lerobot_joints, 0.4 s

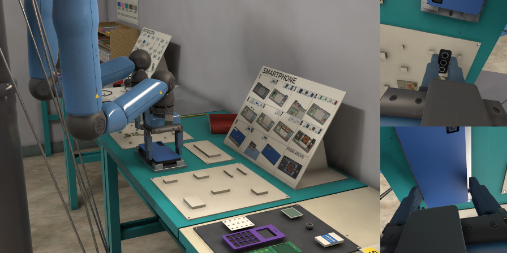R joints -32 -6 110 0 -104 -58, 349 -51 37, 0 -1 -100, 100 0 0, 87. L joints -12 -11 121 0 -110 -78, 350 158 67, 0 0 -100, -100 0 0, 19. Torso joints 702. Base. Camera -170 -1396 585, 39 87 -31, 91 -41 0
{"right_j1.pos": -31.7, "right_j2.pos": -6.0, "right_j3.pos": 110.3, "right_j4.pos": -0.4, "right_j5.pos": -104.5, "right_j6.pos": -58.5, "right_grip.pos": 93, "left_j1.pos": -12.0, "left_j2.pos": -11.4, "left_j3.pos": 120.9, "left_j4.pos": 0.1, "left_j5.pos": -109.6, "left_j6.pos": -78.1, "left_grip.pos": 20, "t1.pos": 702.3, "forward.pos": 0.0, "left.pos": 0.0, "turn_left.pos": 0.0}

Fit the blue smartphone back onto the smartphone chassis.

{"right_j1.pos": -31.8, "right_j2.pos": -6.0, "right_j3.pos": 111.2, "right_j4.pos": -0.4, "right_j5.pos": -105.4, "right_j6.pos": -58.4, "right_grip.pos": 93, "left_j1.pos": -12.0, "left_j2.pos": -11.4, "left_j3.pos": 120.9, "left_j4.pos": 0.1, "left_j5.pos": -109.6, "left_j6.pos": -78.1, "left_grip.pos": 18, "t1.pos": 702.3, "forward.pos": 0.2, "left.pos": 0.1, "turn_left.pos": 0.0}
